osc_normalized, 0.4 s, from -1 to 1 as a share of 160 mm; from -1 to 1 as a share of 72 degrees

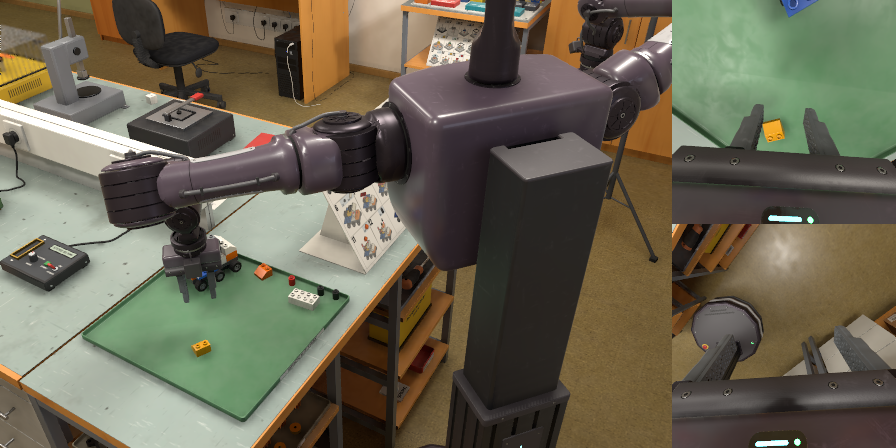R 389 -474 302, 0 0 -100, 0 -100 0, 110. L 335 463 95, 0 0 -100, -12 -99 0, 44. Base. Camera -724 498 970, 78 -25 -57, -32 -95 -3

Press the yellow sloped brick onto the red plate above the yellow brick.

[0.000, 0.000, 0.000, 0.000, 0.000, 0.000, -1.00, -0.372, 0.112, -0.226, 0.002, 0.003, 0.258, 0.19, 0.000, 0.000, 0.000]
